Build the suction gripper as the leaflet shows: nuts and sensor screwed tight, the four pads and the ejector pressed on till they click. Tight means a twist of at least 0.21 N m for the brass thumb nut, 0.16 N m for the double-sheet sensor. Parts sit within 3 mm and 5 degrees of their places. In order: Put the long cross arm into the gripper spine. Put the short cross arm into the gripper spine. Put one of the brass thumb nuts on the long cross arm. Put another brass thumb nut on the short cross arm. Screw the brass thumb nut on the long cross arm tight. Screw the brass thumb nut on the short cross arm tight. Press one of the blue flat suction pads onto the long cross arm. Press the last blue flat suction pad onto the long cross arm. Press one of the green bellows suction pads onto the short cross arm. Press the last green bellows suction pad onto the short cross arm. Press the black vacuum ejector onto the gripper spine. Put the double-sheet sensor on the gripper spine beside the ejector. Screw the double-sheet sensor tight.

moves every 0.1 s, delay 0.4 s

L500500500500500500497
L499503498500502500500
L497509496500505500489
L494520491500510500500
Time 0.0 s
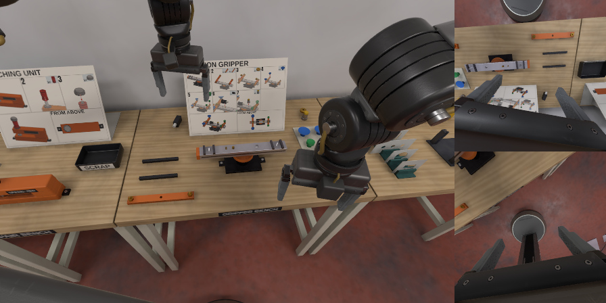C549 R543603306500600500598500482110e601514305 L471588376500600500402500518110e428506331 E511549

L491532486500517500489
L488542481500523500500
L485549478500526500489e479520505
L485552477500527500500e477528507
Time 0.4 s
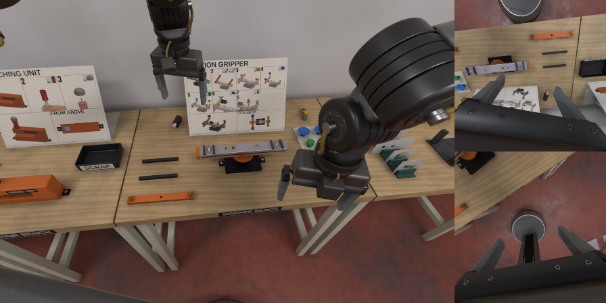C549 R543603306500600500598500482110e600515305 L470591374500600500403500523099e427507332 E511549

L486552476500528499489e478534508
L485553476500528500500
L485553476500528500489e484537506
L485552476500528500500e484541505
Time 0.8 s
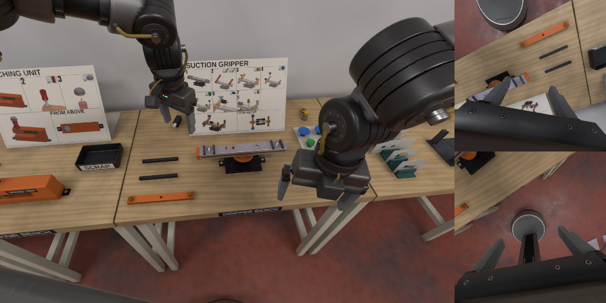C549 R543603306500600500598500482110e601514305 L465610366499600500417499555077e419514334 E511549

L485553476500528500492e483544503
L486549478500527499500e484542500
L487544480500524500497e487536499
Re500499500 L491532486500517500500e491527498
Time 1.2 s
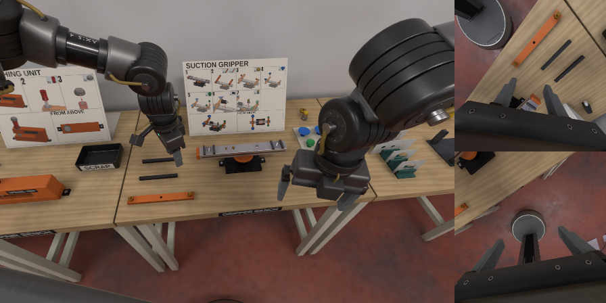C549 R543603306500600500598500482110e601515305 L459631357500600500443500582055e411530337 E511549

L495519491500510500500
L497510495500505500500
L499505497500503500500
hold
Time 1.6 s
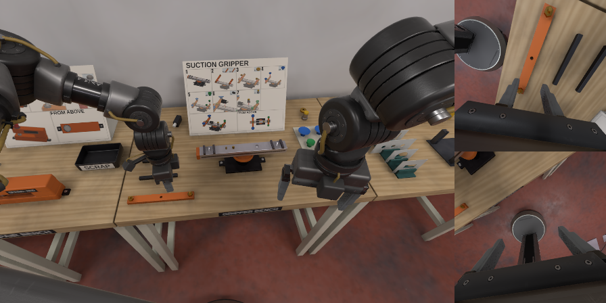C549 R543602306500600500598500482110e601514305 L453652347500600500479500598044e405547337 E511549

L500500500
hold
L500500500
hold
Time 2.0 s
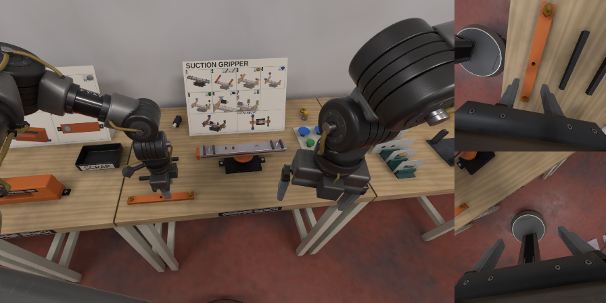C549 R543603306500600500598500482110e601514305 L451658344500600500490500600044e403552337 E511549

hold
L500506500
L500513500
L500521499e500521499
L500525499e499526498
L499522499e500522498
L500516500501500500500e501513499
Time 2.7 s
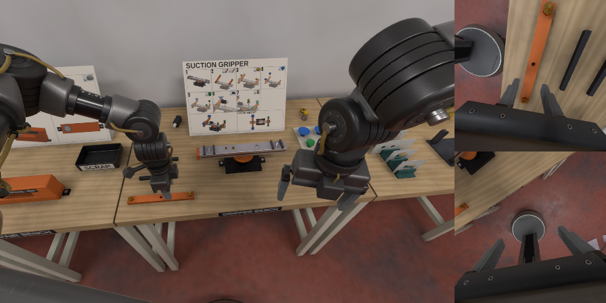C549 R543603306500600500598500482110e601514305 L451660345500600500490500600044e403553337 E511549

L500508500
hold
hold
L500500500500500500460
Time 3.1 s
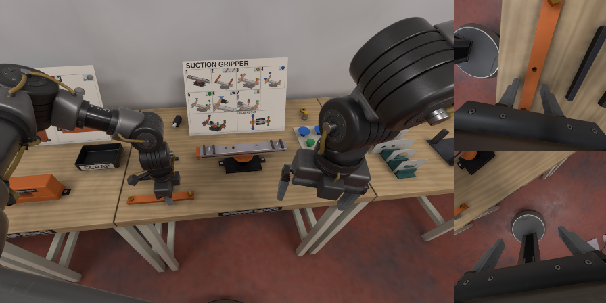C549 R543603306500600500598500482110e601514305 L452669344500600500490500600044e404562337 E511549

L500500500500500500460
L500500500500500500460
L500500500500500500467
hold
hold
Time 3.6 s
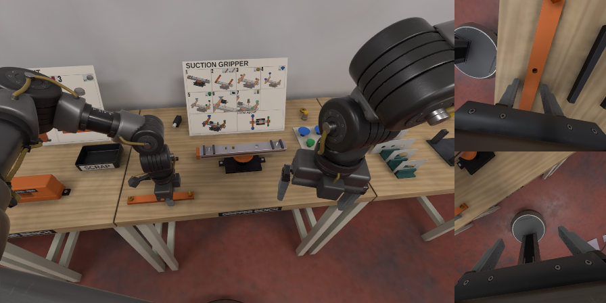C549 R543603306500600500598500482110e601514305 L451671344500600500490500600044e404563337 E511549

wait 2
L500492500
L501483500500501500500
L505472503500507500500
L510465508500514500500
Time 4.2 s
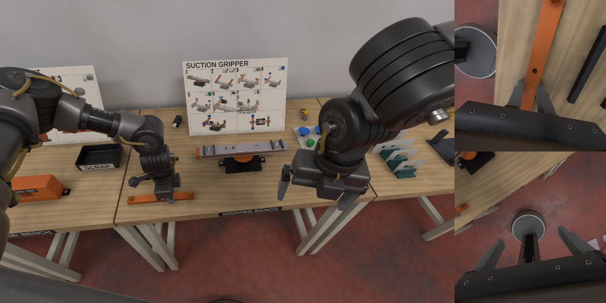C549 R543603306500600500598500482110e601514305 L451671344500600500490500600026e404563337 E511549

L520466517500526500500
L529472523500538501500e529475511
L533474527500545501500e538473511
L535473529500546501500e539474508
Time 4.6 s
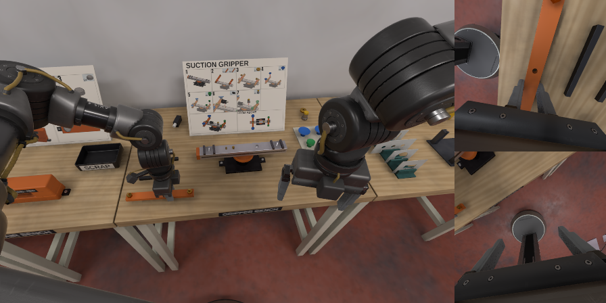C549 R543603306500600500598500482110e601514305 L452666344500600500492500600026e403559337 E511549

L535473530501546500500e541477506
L534474528501547500500e539476503
L531480527501543500500
L527490522501538501500
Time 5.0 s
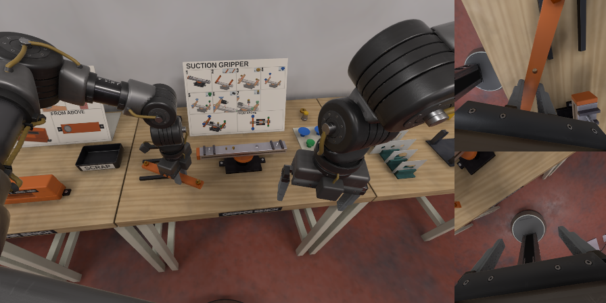C549 R543604306500600500598500482110e600515305 L463652354500600500545500589026e414549341 E511549

L520496517501526500500
L511502509500515500500e511507501
L505503504500508500500e502511502
L501502502501504500500e501506501
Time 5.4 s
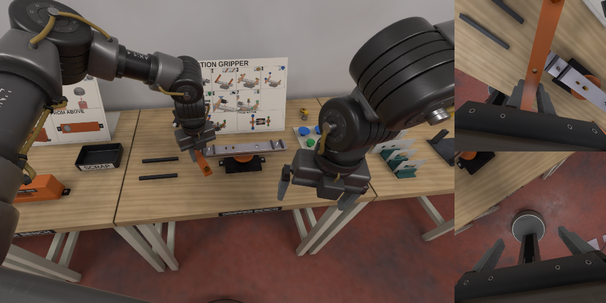C549 R543602306500600500598500482110e601514305 L478641367500600500592500540026e431538343 E511549

L500500501e501500500
Le500500500
hold
L500500500500501500500
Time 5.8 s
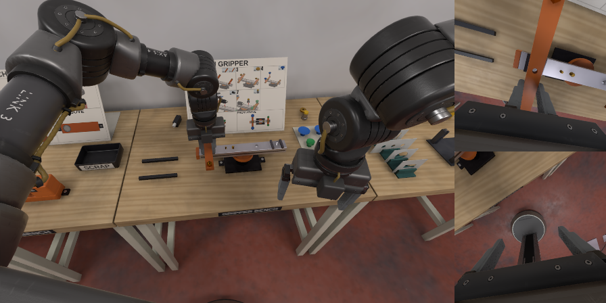C549 R543603306500600500598500482110e600514305 L483641371500600500599500513026e438541343 E511549

hold
hold
hold
hold
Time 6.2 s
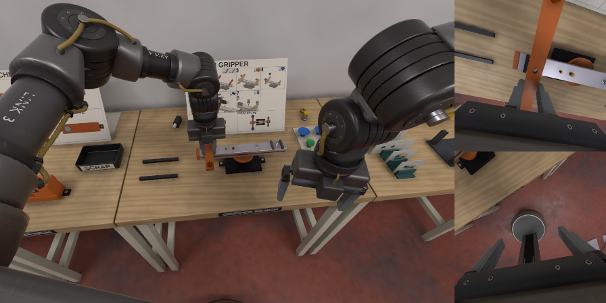C549 R543603306500600500598500482110e601515305 L484642372500600500599500512026e439541343 E511549

hold
L501501499
L501504499500499500500
L501505500
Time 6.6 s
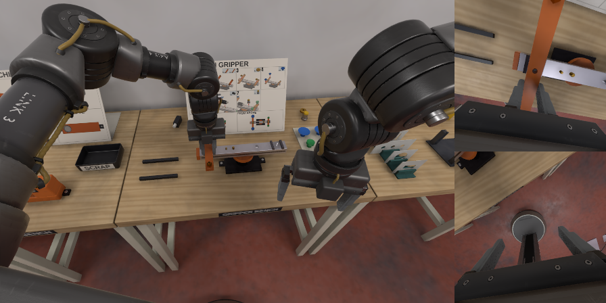C549 R543603306500600500598500482110e601515305 L484642372500600500599500511026e439541343 E511549

L500505500
L500505499
L500505499
L500505500
L500505500
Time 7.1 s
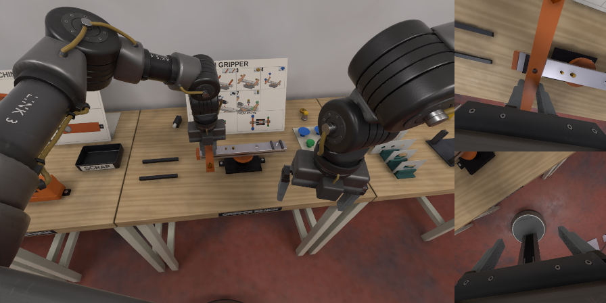C549 R543603306500600500598500482110e601515305 L484644372500600500599500512026e439543343 E511549

L500504500
L500504500
L500505500
L500505499
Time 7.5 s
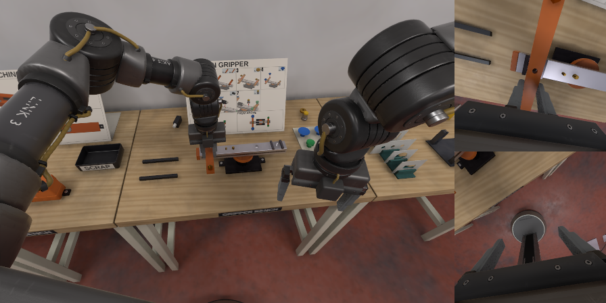C549 R543603306500600500598500482110e600515305 L484646372500600500599500511026e440545343 E511549

L500504499
hold
hold
L500500500500500500519
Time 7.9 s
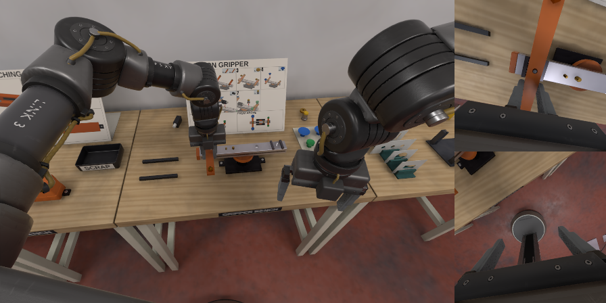C549 R543603306500600500598500482110e600515305 L484649372500600500599500512026e440546343 E511549

hold
hold
hold
hold
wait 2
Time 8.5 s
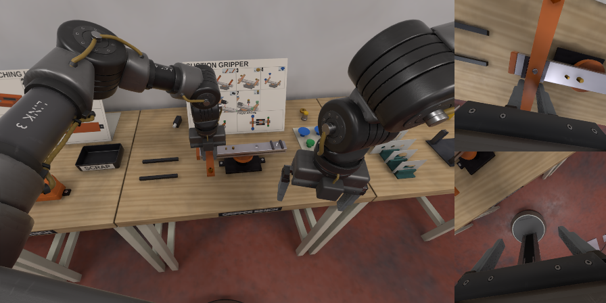C549 R543603306500600500598500482110e600515305 L484650372500600500599500511026e440547343 E511549

hold
R501500500500500500497 L500499500
R504504504500503500500e503498497 L500493500
R510509509500507500493e505497495 L499486500
R519517517500513500500e513508497 L495478498500501500500
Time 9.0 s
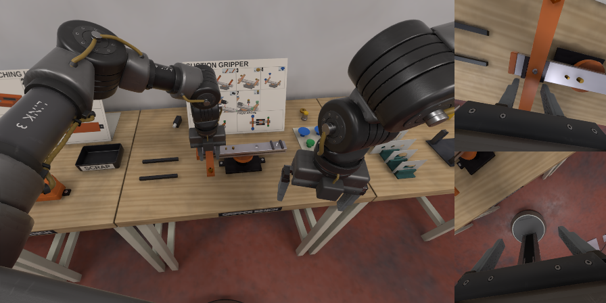C549 R543603306500600500598500482110e600515305 L484650372500600500599500511045e440547343 E511549

R527524525500519500490e521521499 L489473495500502500500
R534531531500523500500e525529499 L477476491500504500500e473476496
R537535535501525500491e525531497 L464481487500505500500e462477495
R538536537501527500500e522531497 L452482483499507500500
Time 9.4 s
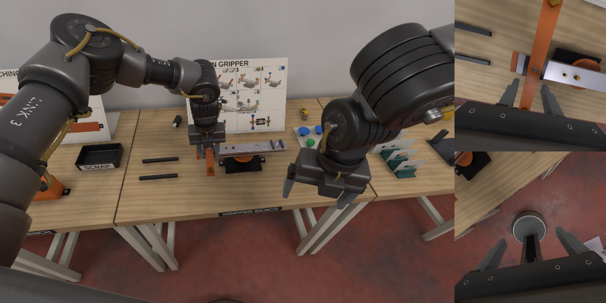C549 R546605308500600500597500475101e602514304 L484645372500600500599500511045e439545343 E511549

R538536536501527500491 L446482480499508500500
R538536536501527500500 L445482480500508500500
R538535536501527499491 L446482480500508500500e441494480
R539535536501526499500 L446481480499508500500
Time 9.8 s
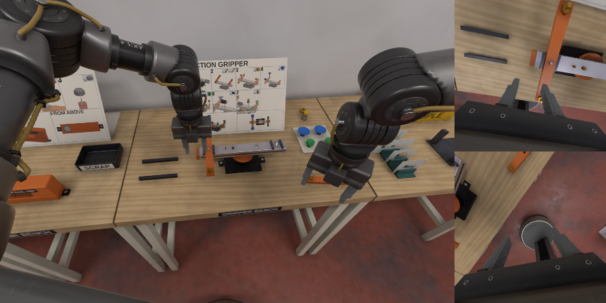C549 R560619322500600499582500443082e611525303 L471635367500600501600500505045e427535341 E511549

R539536536501526500490 L446482480499508500500
R538536536501527500500 L451484482499508501500
R538535536501527500493 L458486485499507501500
R535533534501524500500 L470490489500505501500
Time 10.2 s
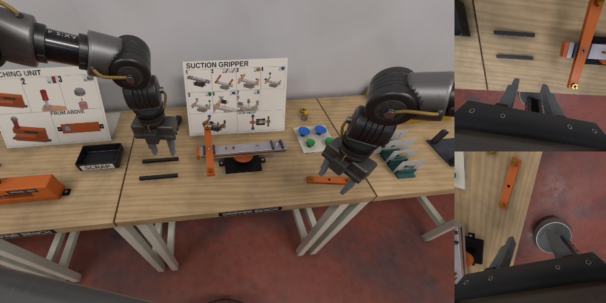C549 R577635338500600499553499415064e618538303 L448627358501600501600500493045e403529334 E511549

R530529530501521500500 L482494493500503500500
R521520521501515499500 L492497498
R511511512501508499500
R505505506501504500500 L499500499
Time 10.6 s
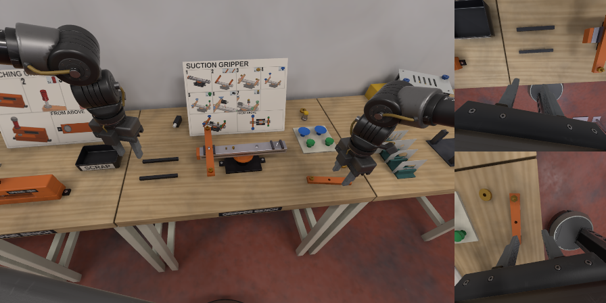C549 R592649352500600499520499402047e617551305 L430621352501600500598500483045e383527323 E511549

R503502503501502500497
hold
hold
R500500501
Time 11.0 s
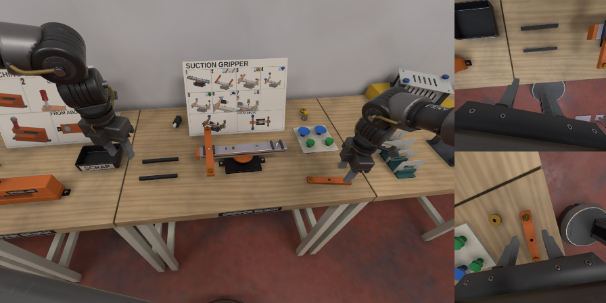C549 R601658361500600499498499400047e611559307 L425620350501600500598499480045e378526318 E511549

hold
hold
hold
R499506499
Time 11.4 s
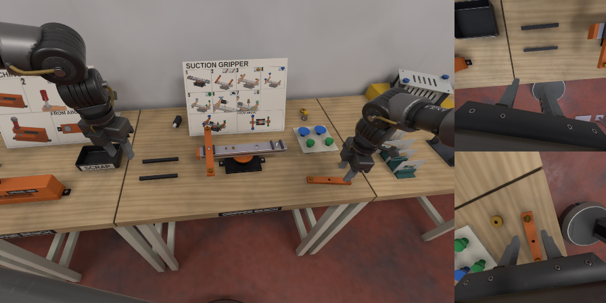C549 R602659362500600500496500400044e611560308 L425620350501600500598500480045e378526319 E511549

R499513499
R499521500
R500524501500501500500
R500522500
R500516500
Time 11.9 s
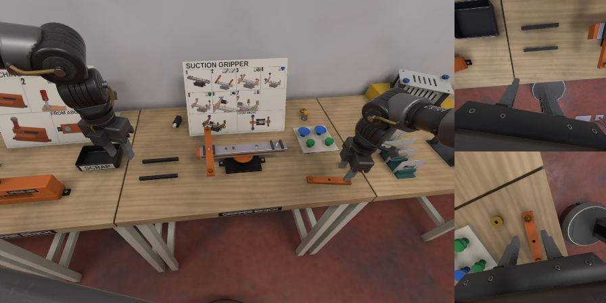C549 R602659362500600500496500400044e610561308 L425620350501600500598500480045e378526319 E511549

R499508499
hold
R500500500
R500500500500500500460
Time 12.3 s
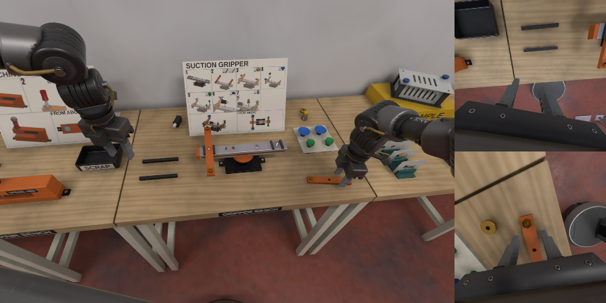C549 R602669362500600500495500400044e607567309 L425620350500600500598500480045e378526319 E511549

R500500500500500500460
R500500500500500500460
R500500500500500500461
hold
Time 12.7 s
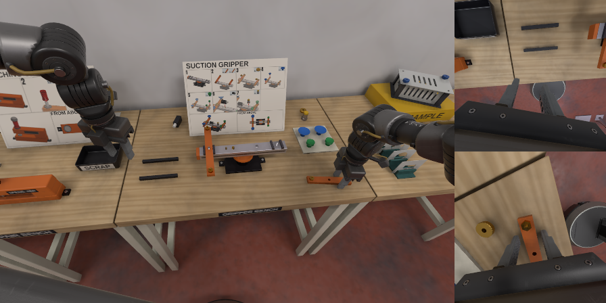C549 R602671362500600500495500400044e606569309 L425620350501600500598500480045e378526319 E511549

hold
hold
hold
hold
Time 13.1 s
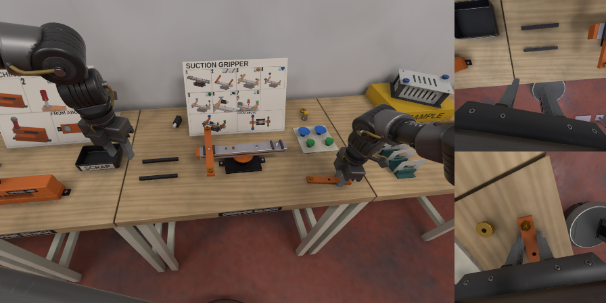C549 R602671362500600500495500400026e606569309 L425620350501600500598500480045e378526319 E511549

hold
R500492499
R500483499
R501467500
R500452500
R500441500
R500437499
R500435500
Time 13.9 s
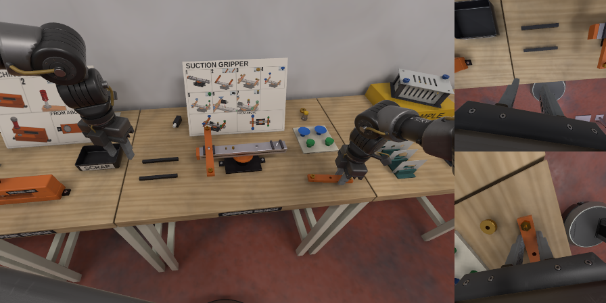C549 R602668361500600500495500400026e608566308 L425620350500600500598500480045e378526319 E511549

R500433500e503453494
R499433500e498452494
R499435499e494452493
R500439499e491455493 L500499500
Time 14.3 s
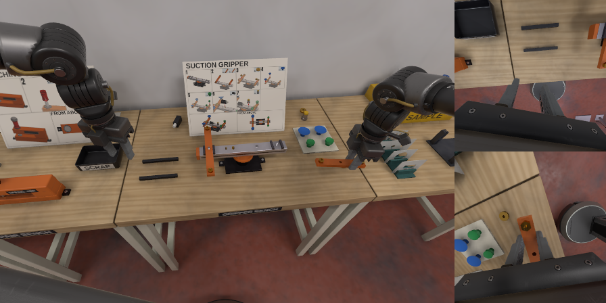C549 R602641362500600500495500400026e614550307 L425620350501600500598500480045e378526319 E511549

R500446500e489459493
R500462500e489469495
R500477500
R500489500
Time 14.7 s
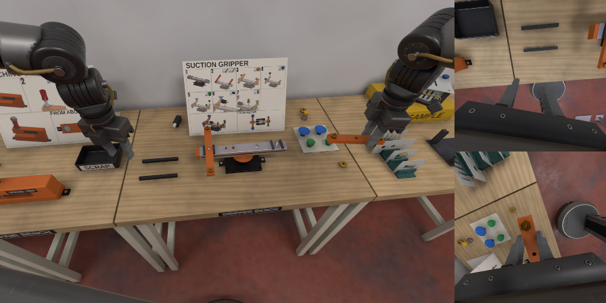C549 R602613361500600500495500400026e614530303 L425619350500600500598500480045e378526319 E511549

hold
R501500500
hold
B501500499
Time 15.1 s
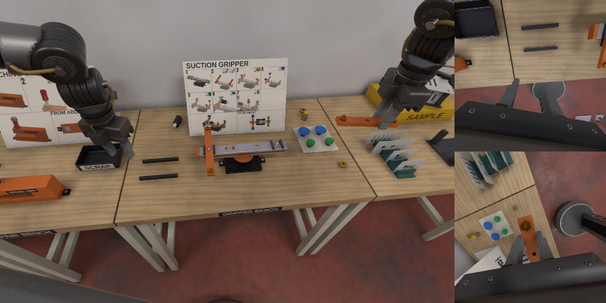C549 R602599362500600500495500400026e610517301 L425620350501600500598500480045e379526319 E511549

B506500493
B517500481
R502501501 L502501502 B529499467
B540498455
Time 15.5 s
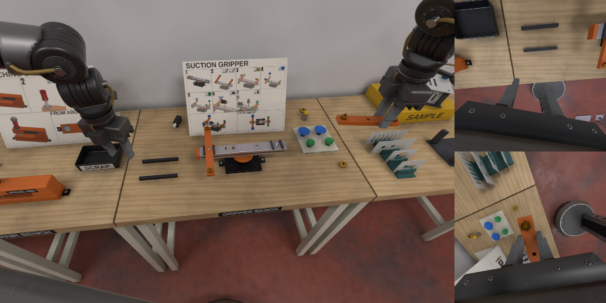C549 R602598362500600500495500400026e610517301 L425620350500600500598500480045e378526319 E511549

L505502506 B548498446
R504502503 B555497439
R502500500 B558497435
B560496434
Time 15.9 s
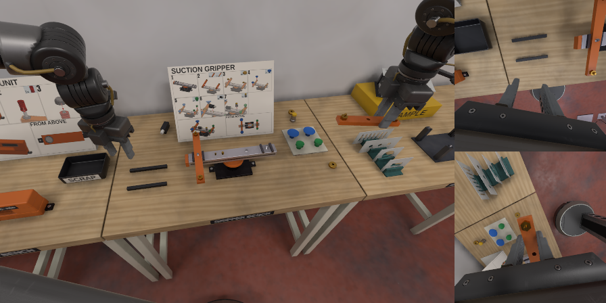C549 R602597362501600501495501400026e611517303 L426619351501600501598499480045e380527321 E511549

R501499498 B559496435
B555497439
B547498448
R499498498 B539498456
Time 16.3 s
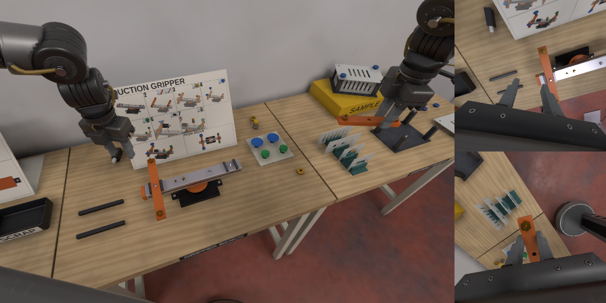C549 R602599361500600500495500400026e608516300 L426620350501600500598499480045e376526312 E511549

B529499467
R497496495 B518499481
L497498496
R496496498 L496499496 B501499505
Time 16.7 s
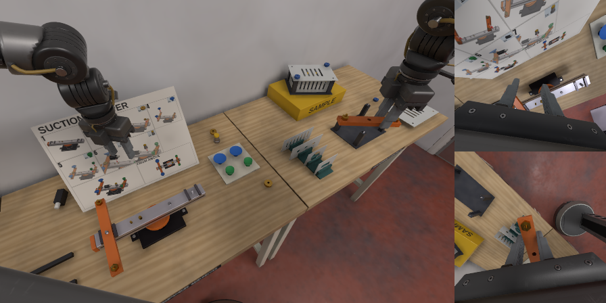C549 R602599361500600499495499400026e608516299 L425620350500600500598500480045e376526313 E511549

B499499516
R498498499 L499500499500500500500 B499499526
R499500501 L499500500 B500499535
R499501502 B500499544
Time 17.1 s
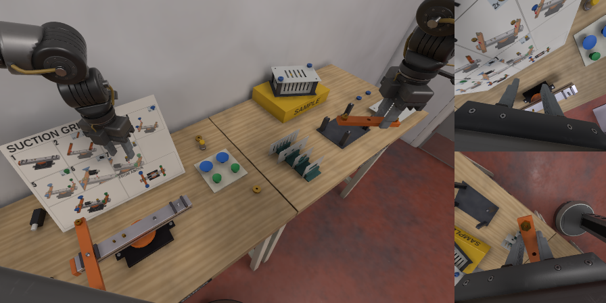C549 R602599361500600500495500400026e610516300 L425620350500600500598500480045e378526319 E511549

L499500500 B500499553
R497498499500499500500 B500499559
B500499565
L498500499 B500499570
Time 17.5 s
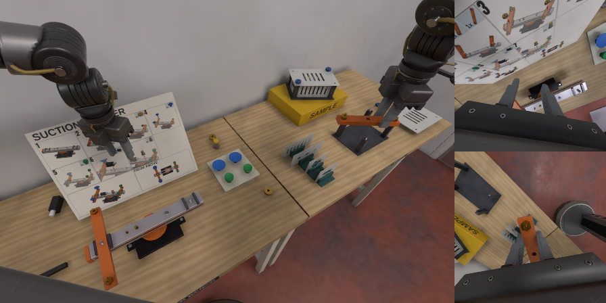C549 R602598362500600500495500400026e611516299 L425619350500600500598500480045e380526321 E511549

B500499574
R500500500 B500499577
B501499579
B501499579
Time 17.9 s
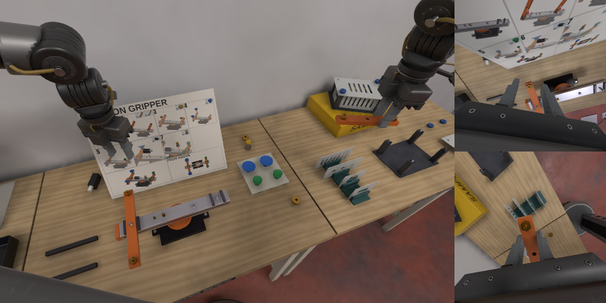C549 R601598362500600500496500400026e612516298 L425620350500600500598500480045e381526322 E511549

L499500499 B500499578
B500499577
B501499572
L501499499 B501499567
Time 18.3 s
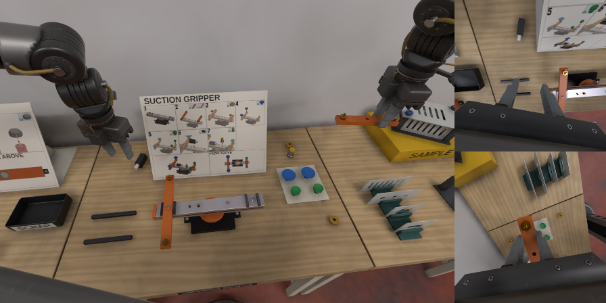C549 R601599362500600500496500400026e612517298 L425620350500600500598500480045e381526322 E511549

B501499563
B501499556
B501499549
R501499499 B501499541
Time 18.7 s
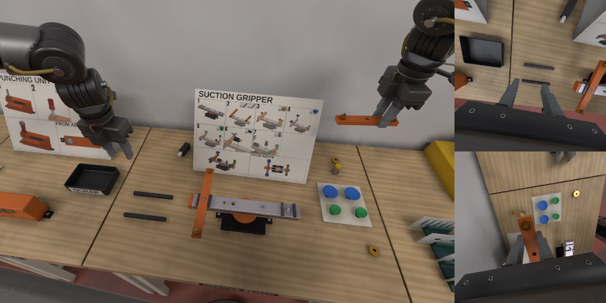C549 R601598362500600500496500400026e612517298 L425620350500600500598500480045e381526322 E511549

L501499500 B501499532
L502499500 B500499522
R502500499 B500499511
R503500498 L502500500
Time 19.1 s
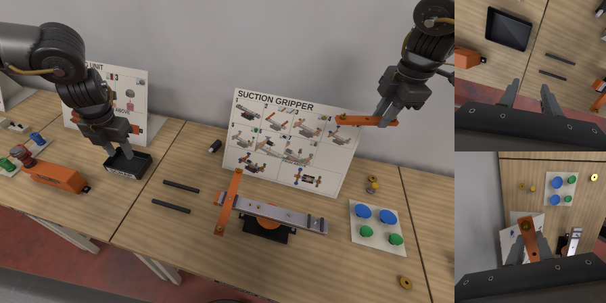C549 R601598362500600500496500400026e611517300 L425620350500600500598500480045e380526320 E511549

hold
hold
hold
R498499500500501500500 L499500499
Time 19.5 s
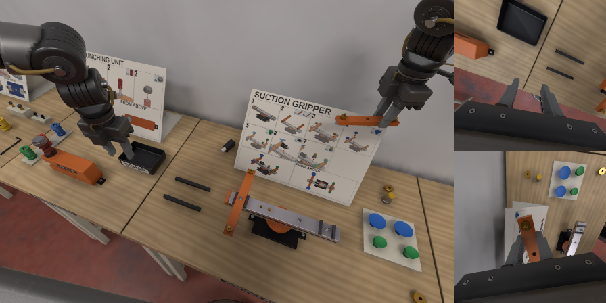C549 R602598362500600500496500400026e610517301 L425620350500600500598500480045e379526319 E511549

hold
hold
hold
B500500500 E499500
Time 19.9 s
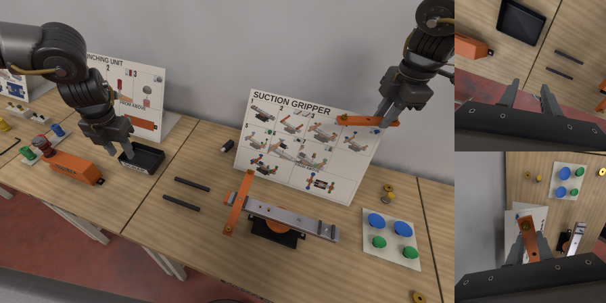C549 R602599362500600500496500400026e610517301 L425620350500600500598500480045e378526319 E511549

E484503
E455507
E421513
E394517
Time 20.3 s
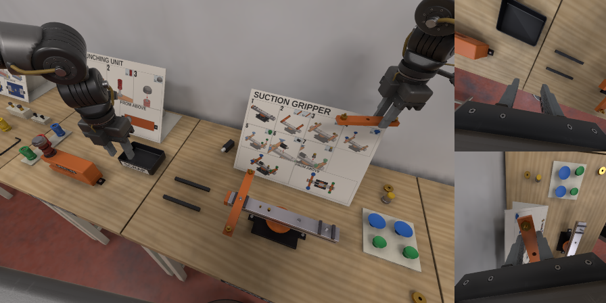C549 R602599362500600500495500400026e610517301 L425620350500600500598500480045e378526319 E511549

E383519
E390517
E416513
E450508
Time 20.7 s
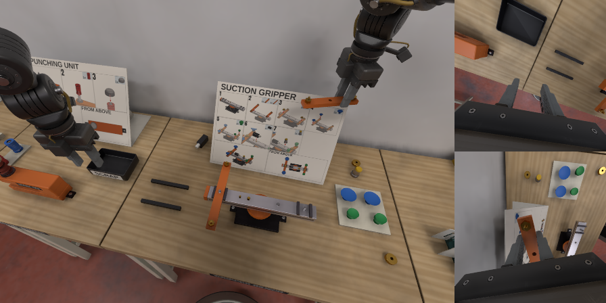C551 R580598376500600500511500401026e598516318 L408619337500600500600500496045e367526299 E502551

hold
hold
hold
hold
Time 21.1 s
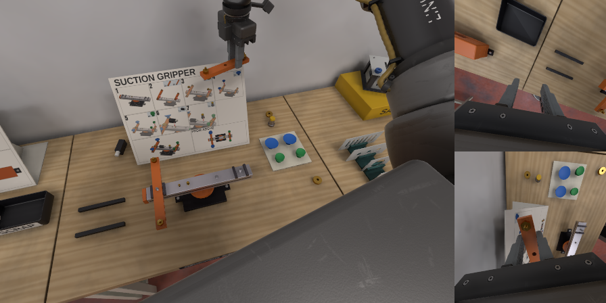C555 R500597398500600500558500418026e544515355 L369618280500600500589500545045e351525227 E473555

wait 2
R500493500
R500486499
R501480496500502500500
R501481492500505500500e503485494
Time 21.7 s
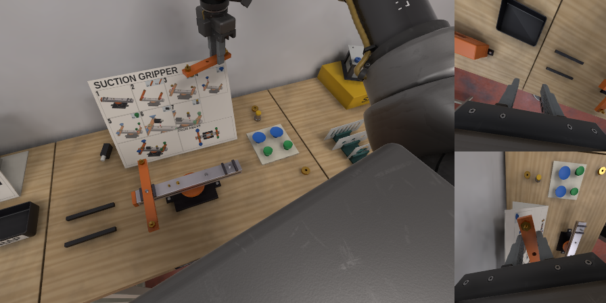C556 R492597398500600500562500421026e538515358 L366618274500600500587500549045e351524220 E470556

R503493484500512500500e511489497
R504508475500519500500e521499502
R506522466500526501500e528511508
R508531459499532501500e529517510
